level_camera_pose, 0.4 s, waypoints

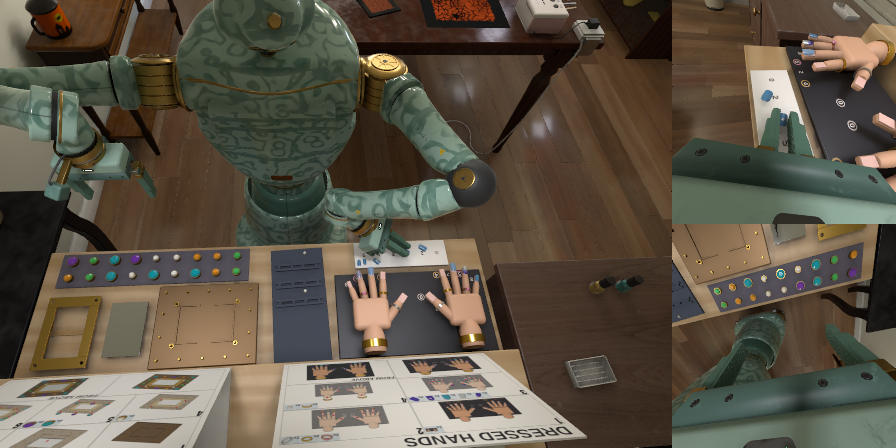R -390 649 407, 1 100 2, -100 1 -6, 110. L 217 868 397, 80 55 -24, -29 0 -96, 12. Base. Camera 1682, 5 88 47, 100 -5 0
R403662352501600502400501494110 L554717349580555476471500404012 B500500500

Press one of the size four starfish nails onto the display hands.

L555714349552585490488496401009
